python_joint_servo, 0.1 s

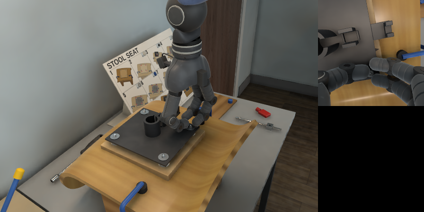R joints 14 130 -23 133 -59 24 -78, 406 -596 232, -1 0 -100, -91 -41 1, 0, tips 0 -13 159, 15 7 158, -15 11 161. Torso joints 600. Base. Camera 601 -107 625, -21 -81 -54, -95 29 -7
arm.servo_j([0.248, 2.269, -0.408, 2.321, -1.030, 0.420, -1.356])
arm.gripper.move(0.000)
arm.move_thumb(0.000, -0.013, 0.159)
arm.move_index(0.015, 0.007, 0.158)
arm.move_middle(-0.015, 0.011, 0.161)
torso.move(0.600)
base.move(0.000, 0.000, 0.000)

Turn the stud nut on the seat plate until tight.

arm.servo_j([0.270, 2.255, -0.416, 2.324, -1.052, 0.415, -0.941])
arm.move_thumb(0.000, -0.008, 0.156)
arm.move_middle(-0.015, 0.006, 0.158)
